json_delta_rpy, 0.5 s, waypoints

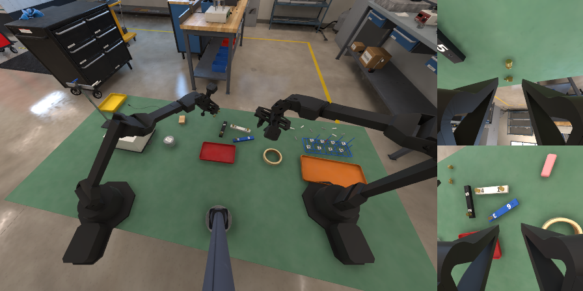R 368 -201 997, 26 22 -94, -29 -91 -29, 30. L 587 37 910, 48 -32 -82, 57 82 1, 33. Head 0 55. Camera -88 0 1508, 57 0 -82, 0 -100 0

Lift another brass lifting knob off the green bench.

{"right": {"rotation": {"roll": 0.1, "pitch": 0.1, "yaw": 0.0}}, "left": {"position": {"x": -0.5, "y": -8.5, "z": -39.2}, "rotation": {"roll": 0.2, "pitch": 0.3, "yaw": -0.1}, "grip": 0.52}}
